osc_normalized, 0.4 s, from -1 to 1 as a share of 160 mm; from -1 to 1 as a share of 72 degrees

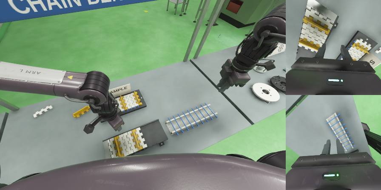R 422 -399 247, -1 0 -100, -99 17 0, 19. L 327 108 133, 1 0 -100, 76 65 0, 50. Base. Camera 127 -7 664, 56 -5 -83, -8 -100 0

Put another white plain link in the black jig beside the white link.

[-0.001, 0.000, 0.000, 0.000, 0.000, 0.000, 0.65, 0.200, 0.590, -0.002, -0.002, 0.001, 0.227, 0.10, 0.000, 0.000, 0.000]
